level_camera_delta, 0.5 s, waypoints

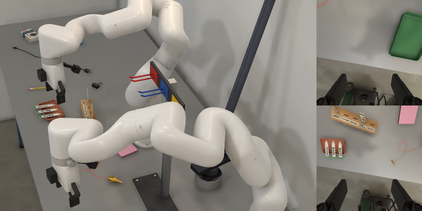R -346 1116 1551, 0 100 0, 56 0 -83, 89. L -242 1185 1113, 0 100 0, 56 0 -83, 89. Camera 1352, 2 60 80, 100 -4 0

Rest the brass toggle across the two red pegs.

R497509491499484501500
